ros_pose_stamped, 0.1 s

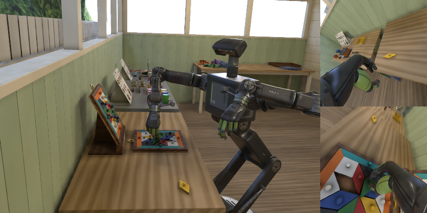R 456 -78 54, -12 -13 -98, 52 83 -18, 5, tips 15 36 124, 24 55 125, 6 57 125, -10 43 56, -22 42 51. L 348 393 224, 0 -1 -100, -94 -34 0, 31, tips 15 -24 124, 24 -70 125, 6 -70 125, -10 -40 66, -21 -39 59. Base. Camera 1117 1304 666, -42 -86 -27, -90 43 3
right_pose: {position: {x: 0.4561, y: -0.0782, z: 0.0539}, orientation: {x: -0.276, y: -0.957, z: 0.082, w: 0.039}}
right_gripper: {position: 0.0051}
right_thumb: {thumb_x: 0.0149, thumb_y: 0.0360, thumb_z: 0.1240}
right_index: {index_x: 0.0236, index_y: 0.0550, index_z: 0.1254}
right_middle: {middle_x: 0.0056, middle_y: 0.0573, middle_z: 0.1252}
right_ring: {ring_x: -0.0102, ring_y: 0.0432, ring_z: 0.0559}
right_little: {little_x: -0.0218, little_y: 0.0418, little_z: 0.0509}
left_pose: {position: {x: 0.3475, y: 0.3930, z: 0.2238}, orientation: {x: 0.820, y: -0.572, z: 0.003, w: 0.001}}
left_gripper: {position: 0.0305}
left_thumb: {thumb_x: 0.0149, thumb_y: -0.0243, thumb_z: 0.1240}
left_index: {index_x: 0.0240, index_y: -0.0697, index_z: 0.1253}
left_middle: {middle_x: 0.0059, middle_y: -0.0699, middle_z: 0.1253}
left_ring: {ring_x: -0.0097, ring_y: -0.0402, ring_z: 0.0661}
left_little: {little_x: -0.0210, little_y: -0.0388, little_z: 0.0595}
base: {forward: 0.0000, left: 0.0000, turn_left: 0.000}

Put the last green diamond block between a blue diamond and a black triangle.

right_pose: {position: {x: 0.4603, y: -0.0731, z: 0.0490}, orientation: {x: -0.277, y: -0.957, z: 0.081, w: 0.039}}
right_gripper: {position: 0.0000}
right_thumb: {thumb_x: 0.0158, thumb_y: 0.0454, thumb_z: 0.1211}
right_index: {index_x: 0.0229, index_y: 0.0504, index_z: 0.1236}
right_middle: {middle_x: 0.0063, middle_y: 0.0521, middle_z: 0.1229}
right_ring: {ring_x: -0.0105, ring_y: 0.0427, ring_z: 0.0562}
right_little: {little_x: -0.0214, little_y: 0.0417, little_z: 0.0512}
left_pose: {position: {x: 0.3476, y: 0.3929, z: 0.2238}, orientation: {x: 0.820, y: -0.572, z: 0.003, w: 0.001}}
left_gripper: {position: 0.0307}
left_thumb: {thumb_x: 0.0150, thumb_y: -0.0240, thumb_z: 0.1240}
left_ring: {ring_x: -0.0098, ring_y: -0.0403, ring_z: 0.0659}
left_little: {little_x: -0.0208, little_y: -0.0388, little_z: 0.0586}
base: {forward: 0.0000, left: -0.0001, turn_left: 0.000}
